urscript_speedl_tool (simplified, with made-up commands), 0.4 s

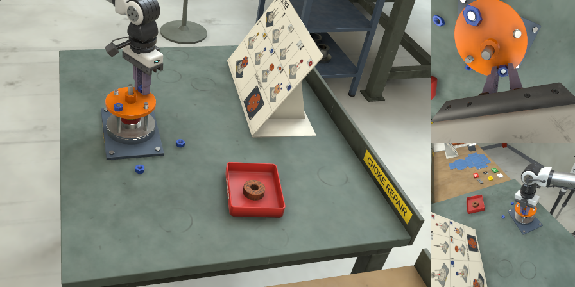R -123 773 1180, 0 100 0, -71 0 71, 21. Base. Camera 896, 6 62 78, 100 -10 0

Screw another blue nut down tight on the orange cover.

speedl(in_tool([0.000, 0.001, 0.001, 0.00, 0.01, 2.19]), a=5)
rq_move(254)
set_base([0.000, 0.000, 0.000])
